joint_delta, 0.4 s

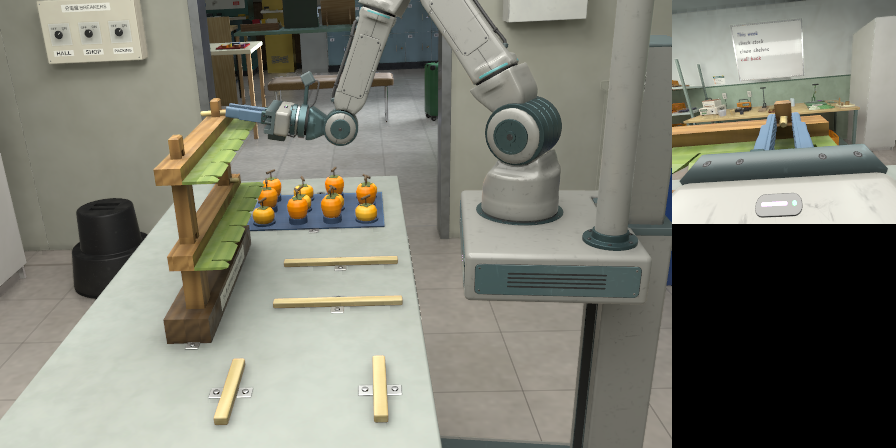R joints 29 30 22 133 -17 -80 -5, 634 -40 316, 98 10 18, 10 -100 0, 22. Torso joints 582. Base. Camera 211 1263 581, 16 -92 -36, -99 -15 -5

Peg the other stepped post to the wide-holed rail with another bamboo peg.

R509474500528497494508500 B500500500
